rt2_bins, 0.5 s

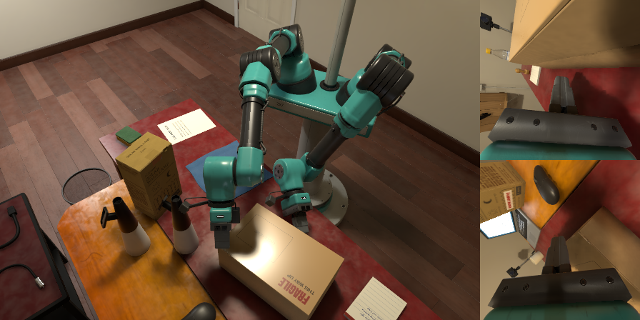R 931 -7 153, 55 31 -77, -68 -37 -64, 0. L 735 154 56, 71 57 -40, -10 -48 -87, 0. Camera 1289 241 934, -60 -32 -73, -47 88 -1

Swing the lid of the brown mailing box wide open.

0 128 128 123 128 128 128 255 130 127 128 128 128 128 255
